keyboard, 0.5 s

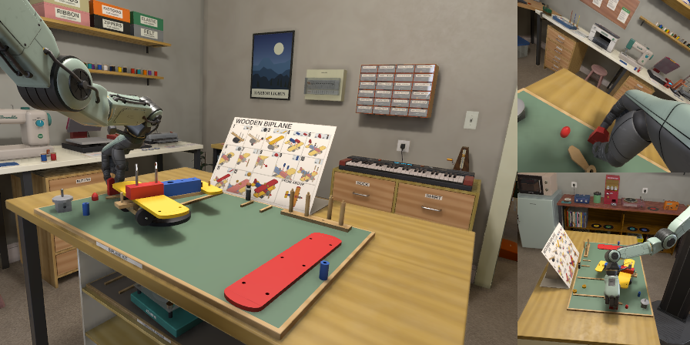R -446 279 1003, -6 99 -8, -79 0 61, 13, tips 20 33 148, 21 79 150, 8 52 90, -13 48 80. Base. Camera 332, 1 22 98, 100 -5 0

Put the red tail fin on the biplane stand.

> x9 thumb 1 7 0 index 0 -6 0
